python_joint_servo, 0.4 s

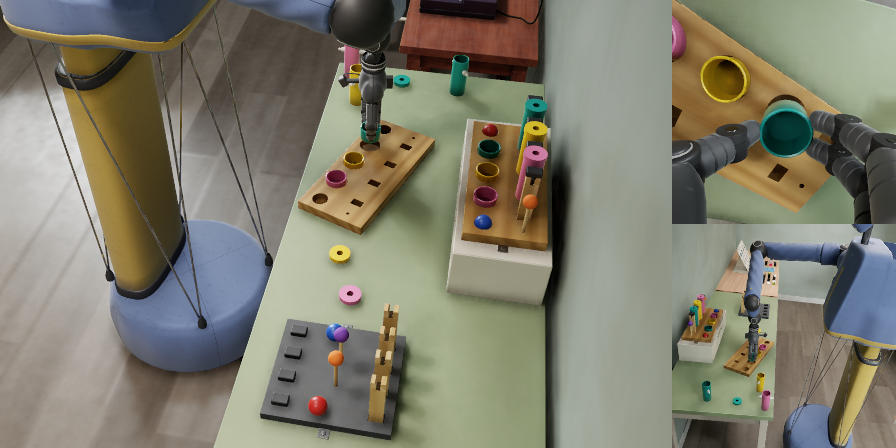R joints 85 11 -117 108 -65 -13 80, 568 70 89, 0 0 -100, -26 97 0, 44, tips 0 -33 176, 15 33 178, -15 33 178. Torso joints 873. Base. Camera 947 -1529 1353, -20 68 -70, 96 29 1
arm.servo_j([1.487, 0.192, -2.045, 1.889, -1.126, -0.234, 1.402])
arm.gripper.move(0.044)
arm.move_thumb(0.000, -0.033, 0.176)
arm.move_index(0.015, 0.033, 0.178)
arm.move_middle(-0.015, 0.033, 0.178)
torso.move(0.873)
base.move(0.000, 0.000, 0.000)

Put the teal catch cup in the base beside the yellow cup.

arm.servo_j([1.481, 0.191, -2.046, 1.887, -1.121, -0.240, 1.400])
arm.gripper.move(0.029)
arm.move_thumb(0.000, -0.020, 0.172)
arm.move_index(0.015, 0.023, 0.175)
arm.move_middle(-0.015, 0.022, 0.175)
